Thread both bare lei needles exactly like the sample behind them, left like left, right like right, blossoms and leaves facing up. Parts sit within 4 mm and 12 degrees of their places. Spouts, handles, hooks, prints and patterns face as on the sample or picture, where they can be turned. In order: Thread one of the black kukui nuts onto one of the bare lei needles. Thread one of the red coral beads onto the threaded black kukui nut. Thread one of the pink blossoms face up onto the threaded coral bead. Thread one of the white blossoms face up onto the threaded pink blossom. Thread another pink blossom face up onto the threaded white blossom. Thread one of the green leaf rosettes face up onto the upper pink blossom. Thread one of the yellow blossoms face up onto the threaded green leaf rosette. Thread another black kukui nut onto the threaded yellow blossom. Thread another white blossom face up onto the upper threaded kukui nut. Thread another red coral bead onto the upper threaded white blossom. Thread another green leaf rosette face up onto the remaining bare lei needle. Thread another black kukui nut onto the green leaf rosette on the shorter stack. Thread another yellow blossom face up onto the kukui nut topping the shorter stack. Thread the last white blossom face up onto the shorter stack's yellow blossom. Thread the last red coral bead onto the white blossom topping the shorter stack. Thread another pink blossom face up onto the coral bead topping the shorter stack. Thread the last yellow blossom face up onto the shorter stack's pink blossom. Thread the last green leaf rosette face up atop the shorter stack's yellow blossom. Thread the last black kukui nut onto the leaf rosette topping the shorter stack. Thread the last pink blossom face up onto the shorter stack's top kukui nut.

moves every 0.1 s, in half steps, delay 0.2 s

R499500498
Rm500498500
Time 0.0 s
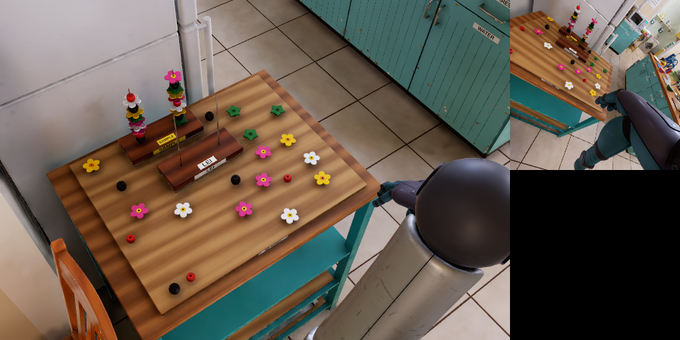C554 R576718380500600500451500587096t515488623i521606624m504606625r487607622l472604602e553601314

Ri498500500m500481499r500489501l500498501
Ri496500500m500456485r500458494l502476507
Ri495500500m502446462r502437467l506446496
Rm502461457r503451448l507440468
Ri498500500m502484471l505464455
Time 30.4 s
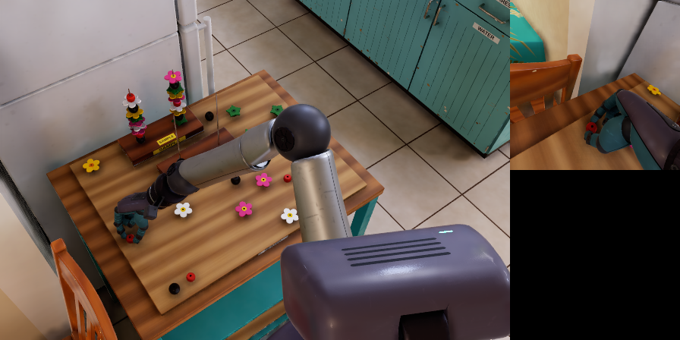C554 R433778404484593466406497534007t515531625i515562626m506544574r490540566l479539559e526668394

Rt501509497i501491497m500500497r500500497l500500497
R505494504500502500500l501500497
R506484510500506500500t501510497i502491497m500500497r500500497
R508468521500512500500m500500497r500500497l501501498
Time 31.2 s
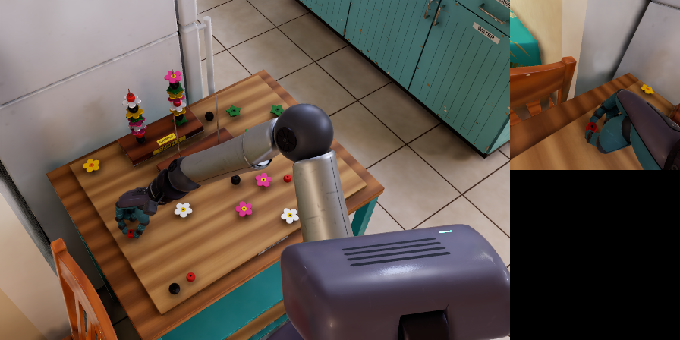C554 R434773408482593467408497540005t515532624i517560626m506544568r490540561l479540555e527664390

R530408576500536500500
R532410574500536500500m500500497r500501498l500501498
R530416568500534500500
R527430559500528500500
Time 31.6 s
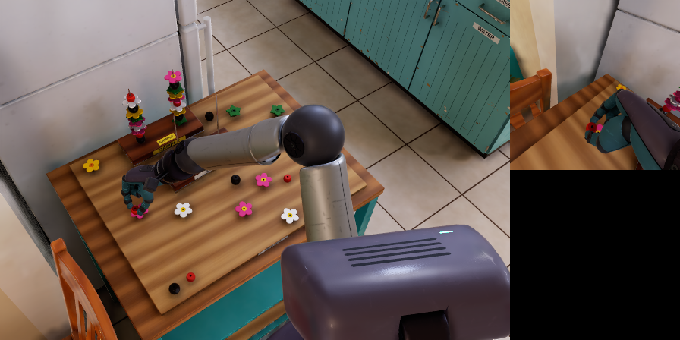C554 R438760419476593471417497556006t515532625i516560625m506544565r490541558l478541553e529655381

R521442546500522500500m500501499r500501499l500501499
R515460536500516500500
R511474522500512500500
R506484510r499502499
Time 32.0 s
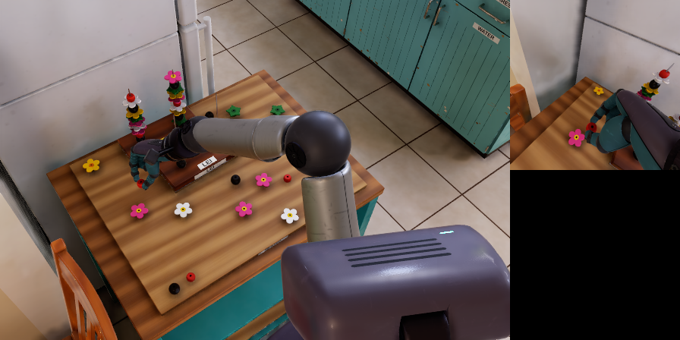C554 R441749428472593475427497568006t515532625i516560625m506545563r490541557l478542551e529651374

R505492504
hold
hold
hold
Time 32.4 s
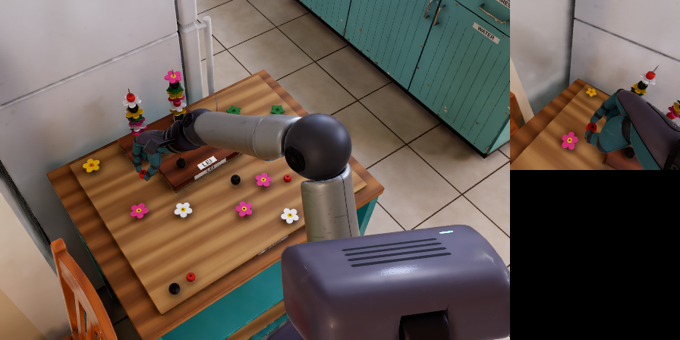C554 R442747430471593476429497571006t515532625i516560625m506545563r489543556l478542551e529651373

R505486504
R509470511
R517442520
R525416529
R537396545
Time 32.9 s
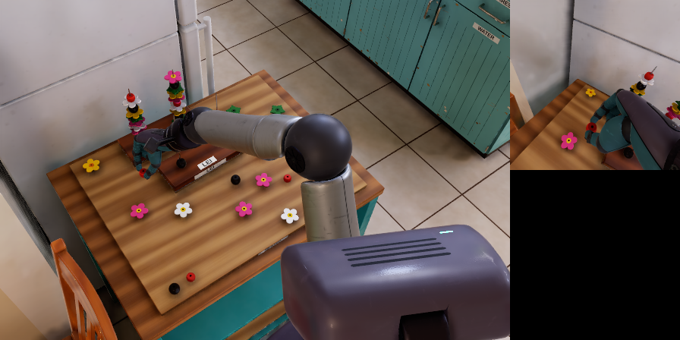C554 R443745431471593476429497571006t515532625i516560625m506545563r489543556l478542551e529650371

R549388561
R560396578
R566410589
R562428586
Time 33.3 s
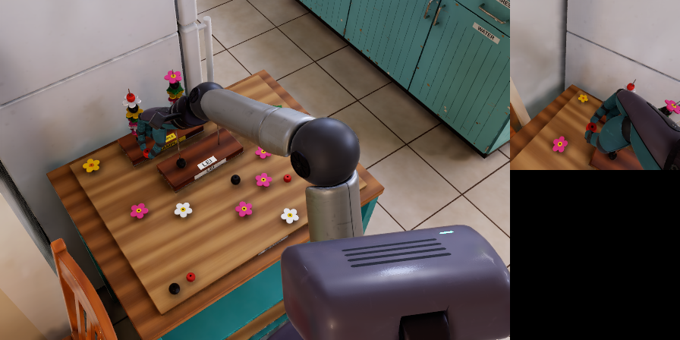C554 R448729439471593476429497571006t515532625i516560625m506545563r489543556l478542551e532647368

R555448574
R542474554
R529498536e498512520
R517508520
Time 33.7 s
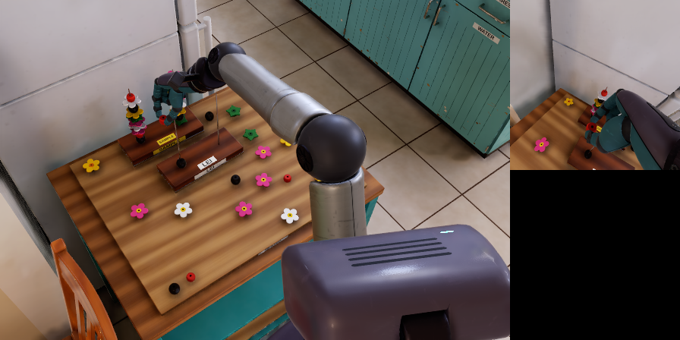C554 R457718452471593476429497571006t515532625i516560625m506545563r489543556l478542551e534649372

hold
hold
hold
hold
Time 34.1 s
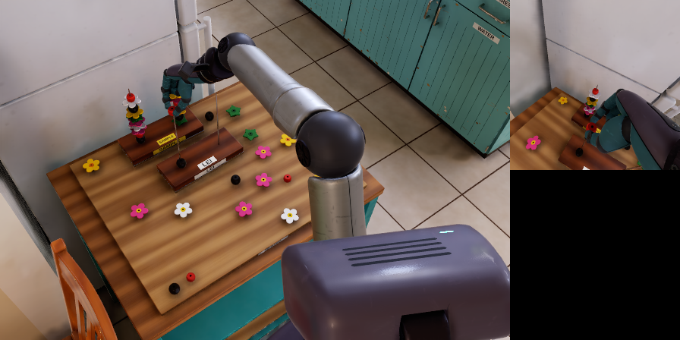C554 R460719455471593476429497571006t515532625i516560625m506545563r489543556l478542551e533650373

R503498498
hold
R505498497
R503500498
R503504498
R502508499
R503512498
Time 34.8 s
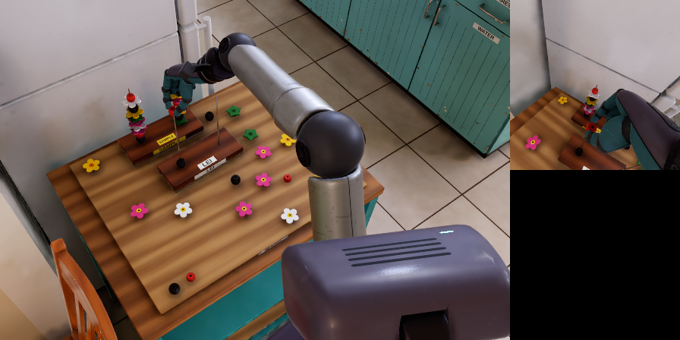C554 R460719455471593476429497571006t515532625i516560625m506545563r489543556l478542551e533650373

R501512497
R502510496
R501506497
hold
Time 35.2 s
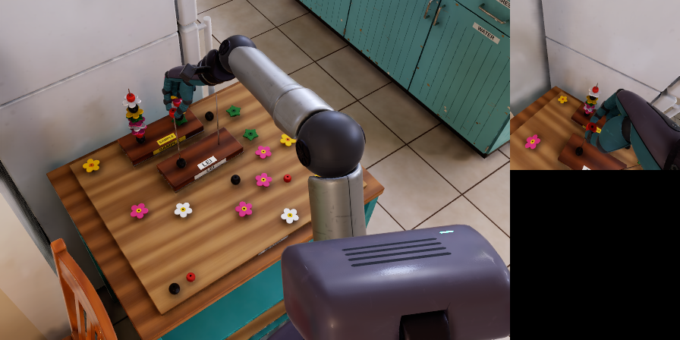C554 R460721455471593476429497571006t515532625i516560625m506545563r489543556l478542551e533650374

R502500499
hold
hold
R502526499
R502554499t502510497
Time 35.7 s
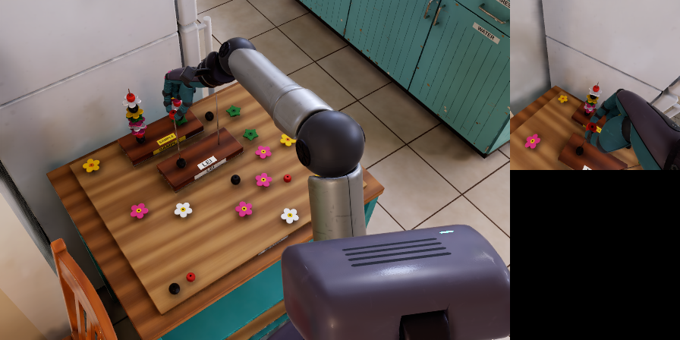C554 R460722455471593476429497571006t515532625i516560625m506545563r489543556l478542551e533650374

R502594499
R502620499
R502636499
R503642498
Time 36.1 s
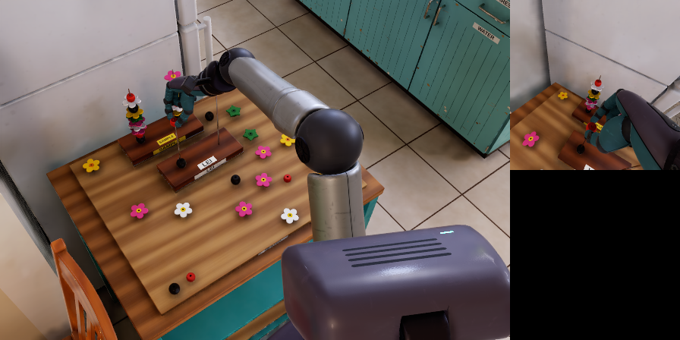C554 R460733455471593476429497571006t516532624i515560625m506545563r489543556l478542551e533653378

R503634498
R503622498
R502596499
R502570499
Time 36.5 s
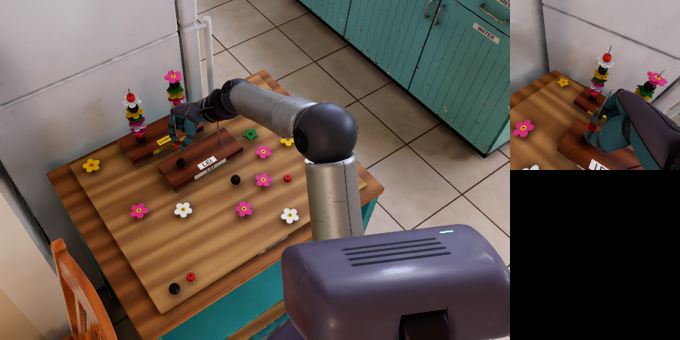C554 R460755455471593475429497571006t516532624i515560625m506545563r489543556l478542551e534659387

R501540497
hold
hold
R502500499
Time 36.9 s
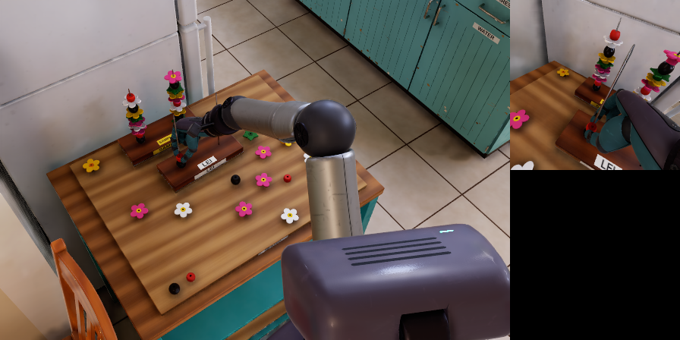C554 R460764455471593476429497571006t516532624i515560625m506545563r489543556l478542551e535663392

hold
hold
Rt501505499i501495499
R502496499t500499500i500499500
R506494501t500498500i500502500
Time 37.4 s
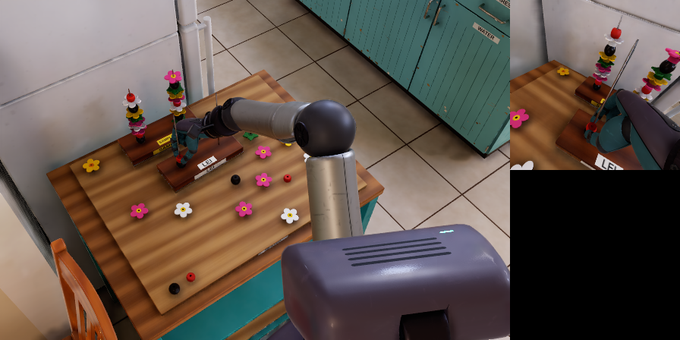C554 R460764455471593476429497571006t516532624i515561626m506545563r489543556l478542551e535664392

R508492505500504500500t500496500i500504500
R519484507500510500500t500490500i500511500m500500502r500499502l500499501
R533476508500518500500t500480500i500521500m500497504r501496504l501497503
R558470488501520502500t500484500m500499506r500499505l500499504e525460461
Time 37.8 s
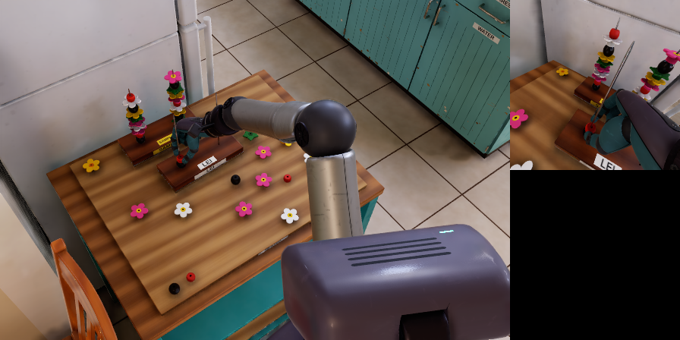C554 R461763456471593476431497572014t516526625i516566626m506545563r490543556l478542551e535663391

R578472459501518502500i500510499m500500506r500499503l501499503e543450448
R572486418500504500500m500500506r500501504l501499506e554450446
R545502390500488500500m500500505e551462457
R492516388499476498500r500501503
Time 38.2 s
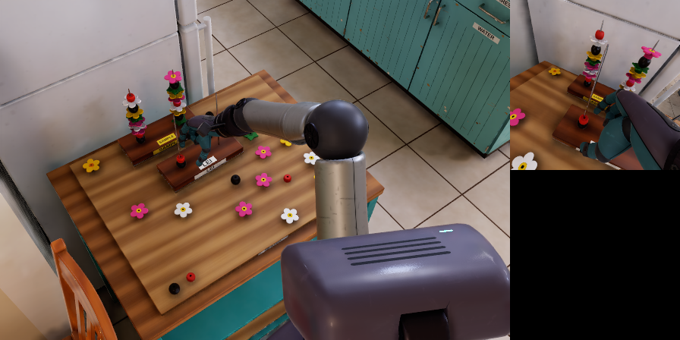C554 R471759452468593479438496578038t516511625i515583625m506544571r490541562l479539556e541656385

R441522400500470500500r500500502
R407522421500468500500t499500500m500500501
R392522435500468500500r500499501
R388520444500468500500r500499501
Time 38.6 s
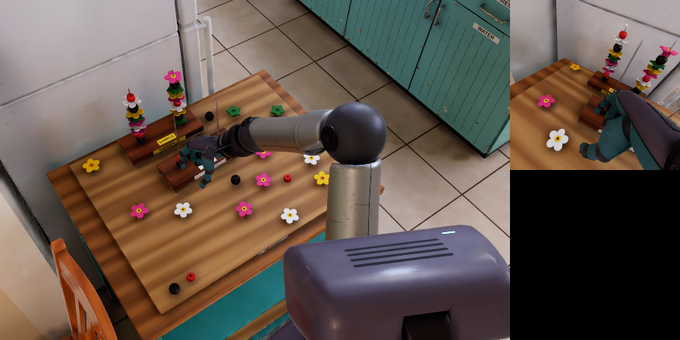C554 R466762436472593475427496569038t515510625i515583625m506544574r490541565l479539559e542655383

R387522450500468500500
R391528456500468500500
R400532463500470500500
R419536472500476500500
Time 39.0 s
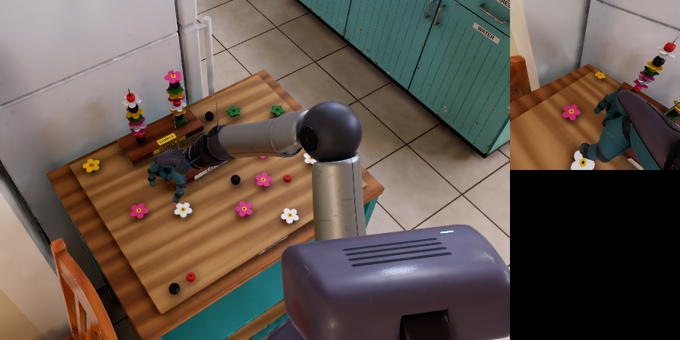C554 R448766427477593471417497555038t515510625i515583625m506544574r490540566l479539559e533659387

R441536480500480500500
R464530487500486500500
R479522492501490502500
hold
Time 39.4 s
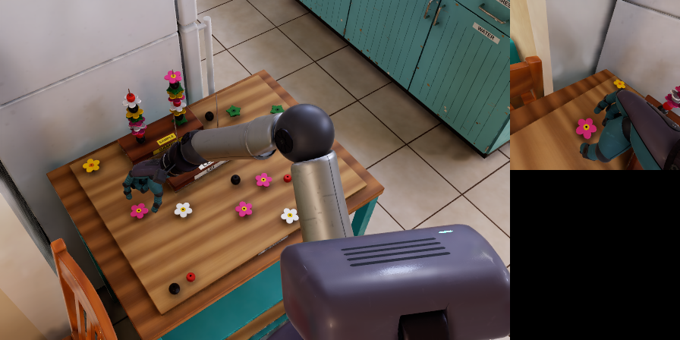C554 R437771424481593468410497544038t515510625i515583625m506544574r490540566l479539559e525666391

R496506498
hold
hold
hold
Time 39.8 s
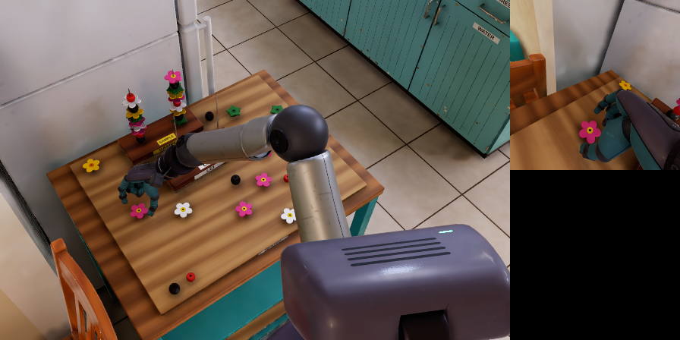C554 R436773423481593468409496542038t515510625i515583625m506544574r490540566l479539559e524668393

R502510499t500504500i499494500
R503520498
R503526498t500504500i500495500
R502522499t500504500i500495500
Ri500495500
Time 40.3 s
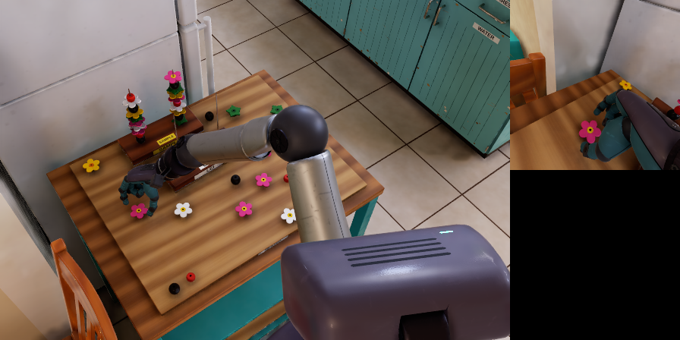C554 R436775423481593468409496542033t515513625i515578625m506544574r490540566l479539559e524669394

Rt500504500i500495500
R502500499t500504500i500496500
Rt500505500i500496500
Rt500502500i500498500
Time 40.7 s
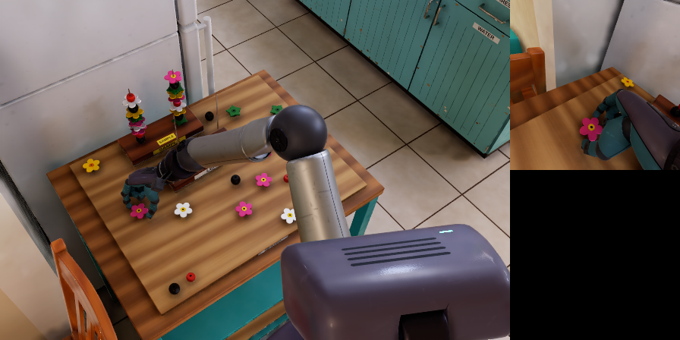C554 R436777423481593468409496542026t515517625i515573625m506544574r490540566l479539559e524670395

Rt501505499i501495499m500500497r500500498l500501498
Rt500505499r500500497l501500497
R502498499t500507499i501493499m500500497r500500497l501500497
R503490501m500500497r500500497l500500498
R505478504500502500500m500500497r500500497l500501498
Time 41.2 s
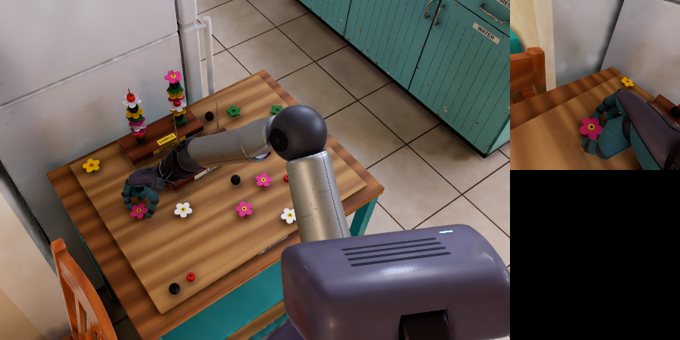C554 R436777423481593468409496542024t515519624i515572625m506544572r490540563l479539557e524670395

R509456511500504500500m500500497
R513432518500508500500
R517406527500512500500m500501498r500501499l500501499e503446447
R521384534500514500500e504440434
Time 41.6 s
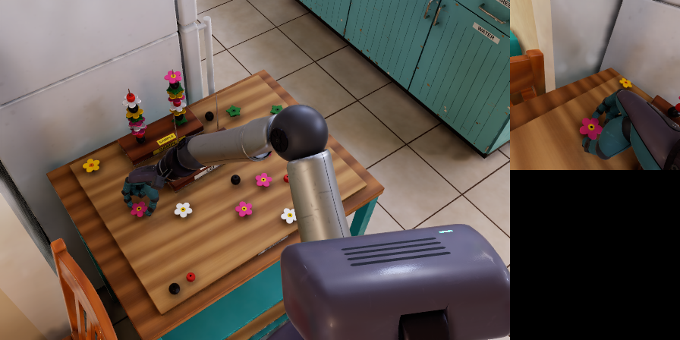C554 R436774424481593468410496543023t515519624i515571625m507544568r490540560l479540555e525667393

R521366539500516500500
R522358540500516500500
R528356546500518500500
R533358555500518500500
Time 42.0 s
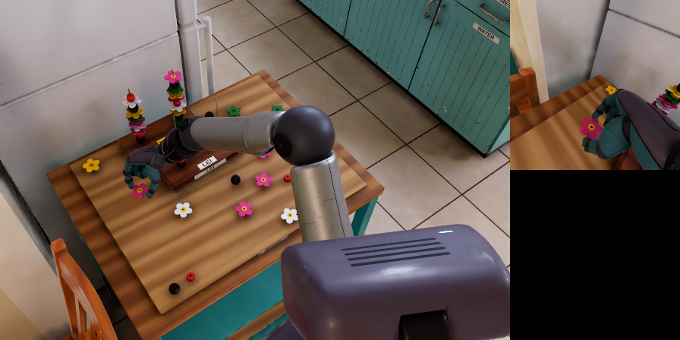C554 R439756430478593470413496550023t515520624i515570625m507545566r490541560l478541554e526657382

R543366563500520500500
R552374569500520500500
R564386573500522500500
R574398574500520500500
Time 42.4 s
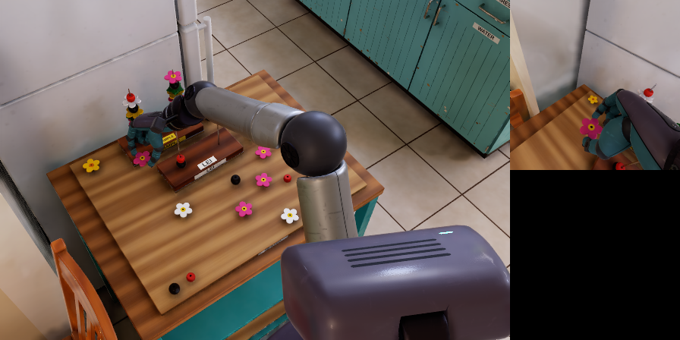C554 R444735438475593472419496558022t515520624i515570625m507545566r490541560l478541554e529652374

R574422567500520500500
R567444560500516500500
R552474543500512500500
R537498529500508500500
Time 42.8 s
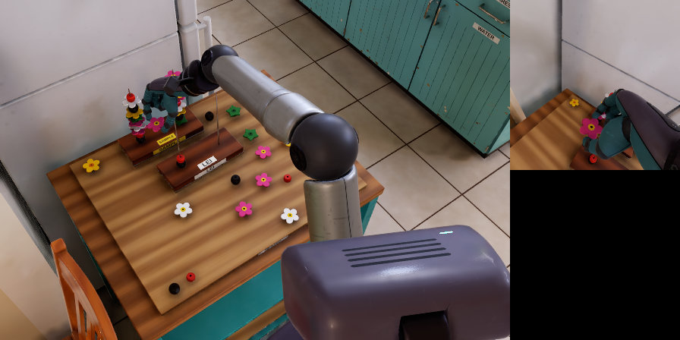C554 R454720450473593475426496567022t515520624i515570625m507545566r490541560l478541554e532650372

R524508516
hold
hold
hold
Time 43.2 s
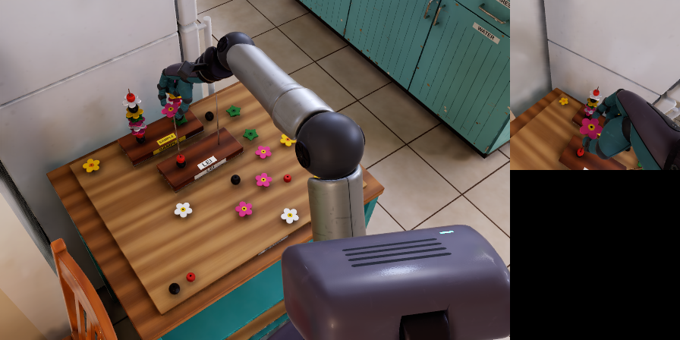C554 R460719455471593476429496570022t515520624i515570625m507545566r490541560l478541554e533650373

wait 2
R502500499t501505499r500501499
R502502499
R502506499
R502510499
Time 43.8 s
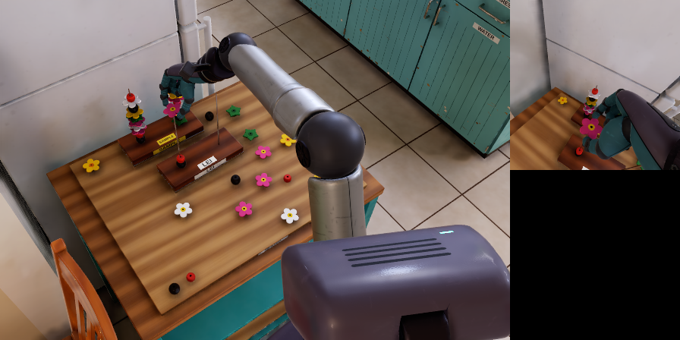C554 R460719455471593476429496571022t515520624i515570625m507545566r490542559l478541554e533650373

R502514499
R502512499
hold
hold
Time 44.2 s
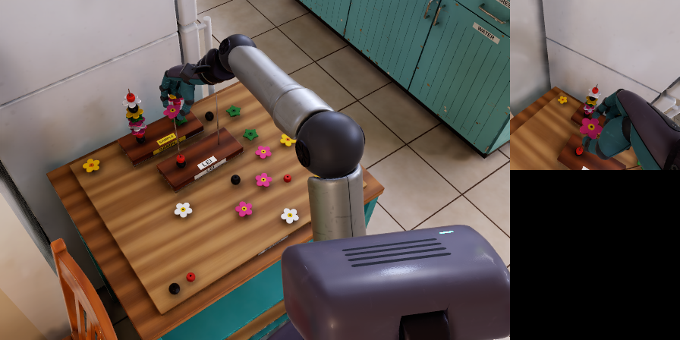C554 R460721455472593476429496570022t515521624i515570625m507545566r490542559l478541554e533650374

hold
hold
R502522499
R502550499
R502586499
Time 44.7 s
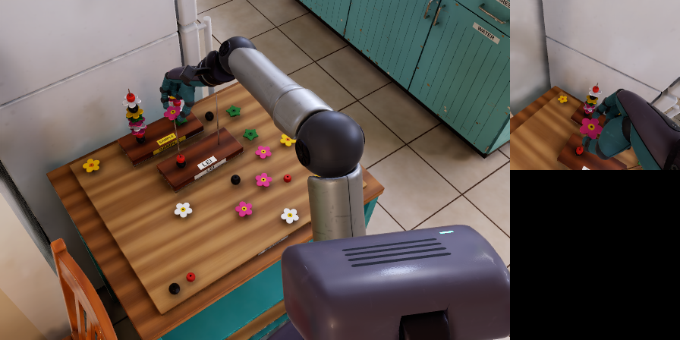C554 R460722455471593476429496570022t516521624i515570625m507545566r490542559l478541554e533650374

R502610499
R503624498
R503628498
R503622498e495538553
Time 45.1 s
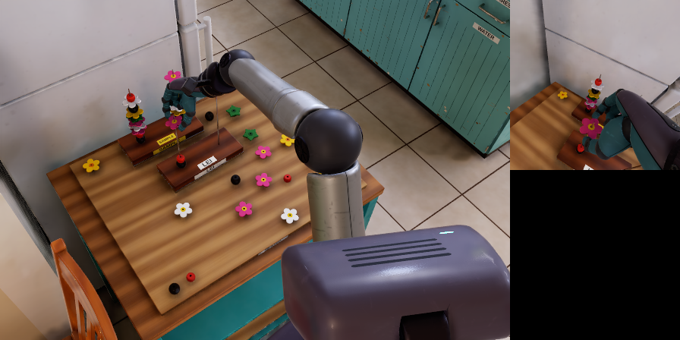C554 R460734455471593476429496570022t516521624i515570625m507545566r490542559l478541554e533654379

R501610497
R502588499
R502564499
R503536498
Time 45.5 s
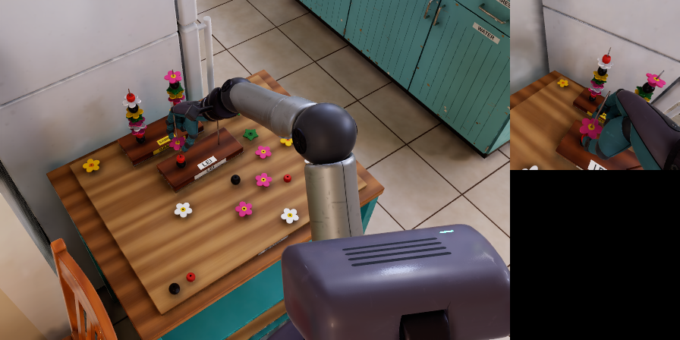C554 R460753455471593476429497570022t516521624i515570625m507545566r490542559l478541554e533659387

hold
hold
R502500499
hold
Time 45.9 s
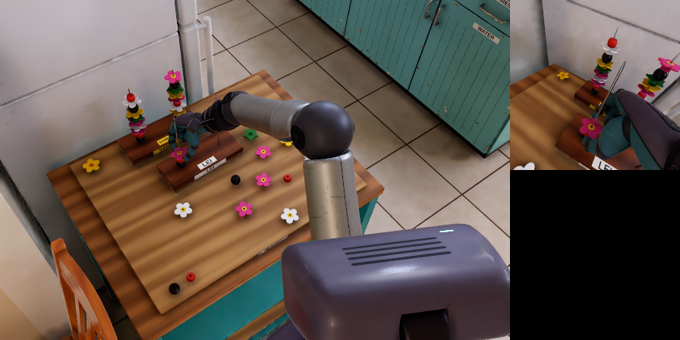C554 R460760455471593476429496570022t516521624i515570625m507545566r490542559l478541554e533661389

hold
Rt500502500i500498500
R502496499t500501500i500500501
R502492499500502500500t500498500i500502500
R506486501t500496500i500504500
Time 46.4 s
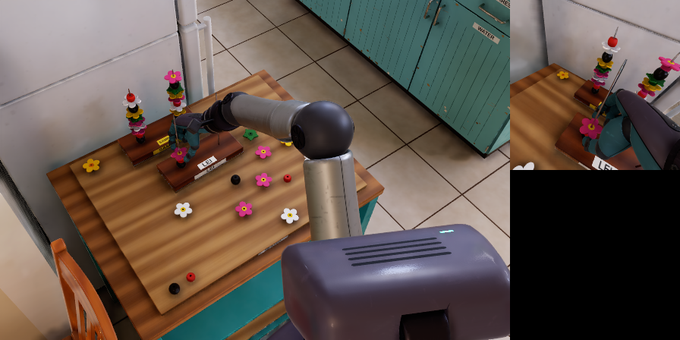C554 R460760455471593476429496570023t515520624i515571626m507545566r490542559l478541554e533661389

R515474502500508500500t500489500i500511499m500500502r500499502l500500501
R532462499500512500500t500491500m500499505r500500503l500500502
R562462483500514500500t500495500m500499505r499501503
R587470458i500502500m500499505r499500503l500500502
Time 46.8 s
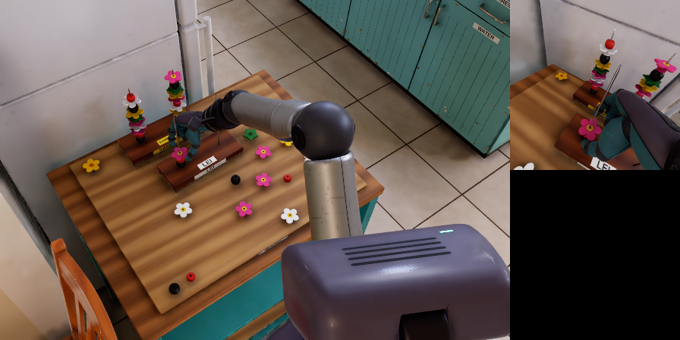C554 R462757456471593477431497573036t515511624i515581625m507544569r490541561l478541555e534659387

R575492419498500501500
R540514389498490501500r500500502l500500502
R496542383500484500500r500500502
R467564393500482500500
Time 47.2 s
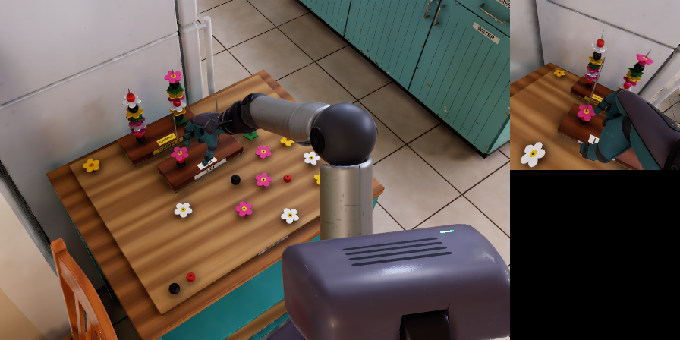C554 R473754446470593477433496574038t515510624i515583625m506543574r490542564l478541557e542652380

R457576411500484500500r500499501l500499501
R458576425500486500500
R468566440500488500500r500499501l501499501
R475554452500490500500m500500501e503530540
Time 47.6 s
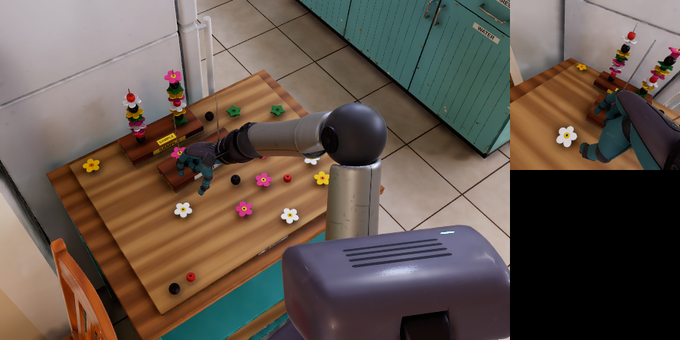C554 R467765431472593475427496568038t515510624i515583625m506543574r490541565l478540559e544655383

R485540467500492500500e500524531
R489526478e499518522
R495514489e501512513
R499506494e500506507
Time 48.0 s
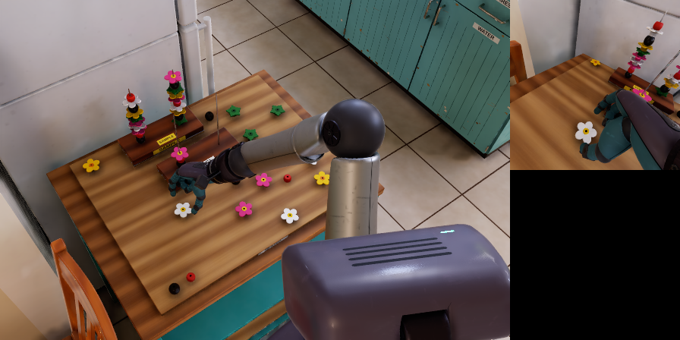C554 R464772425473593474424496565038t515510624i515583625m506543574r490540566l479539559e545659388

Re499504503
hold
hold
hold
R502510499t500505500i500494500
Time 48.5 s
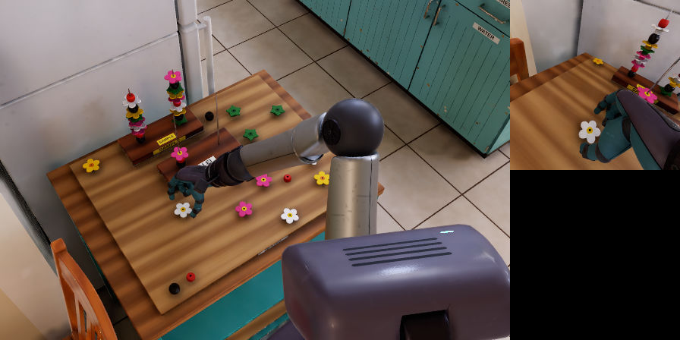C554 R463773424473593474424496564038t515510624i515583625m506543574r490540566l479539559e545659389

R502522499
R502526499i500495500
R500522500t500504500i500495500
hold
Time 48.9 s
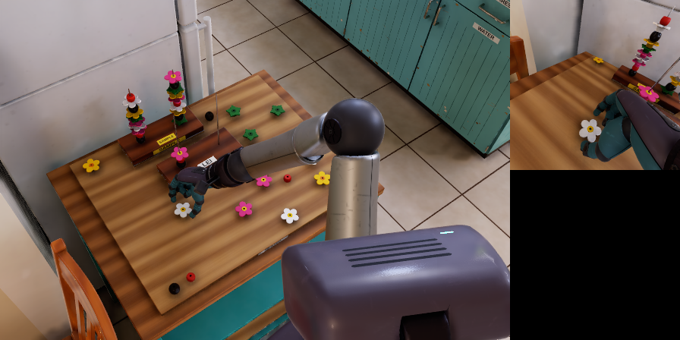C554 R463776424473593474424496564031t515515624i515577625m506543574r490540566l479539559e546662391

Rt500504500i500496500
Rt500504500i500496500
R501500497t500499500i500501500
Rt500504499i500496499m500500499r500500499
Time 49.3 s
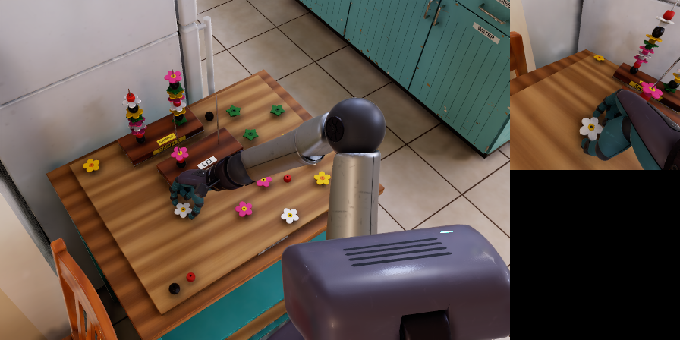C554 R463777425473593474424496564025t515518624i515573625m507543574r490540566l479539559e547663393

R501498497t500505499i501495499m500500497r500500497l500500497
R503490501t500506499i500494499
R502478503m500500497r500500497
R502458511m500500497r500500497l501501498
R502438518500502500500i501495500m500500497l501501498
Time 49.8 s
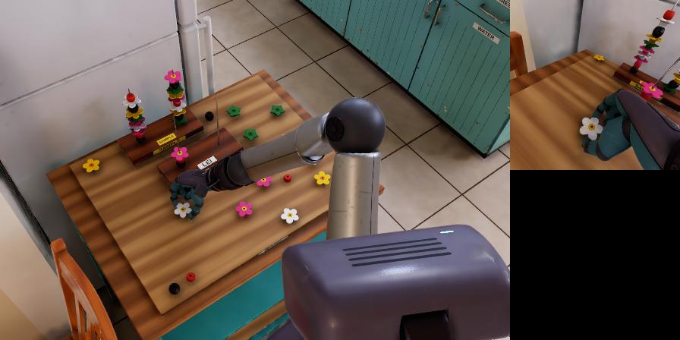C554 R463777425473593474424496564024t515519624i515572625m507543572r490540563l478540557e547662392

R501412525500504500500m500500497r500501498l500501498
R503390531
R501374537500506500500
R503366540t500506500i500495499m500501499r500501499
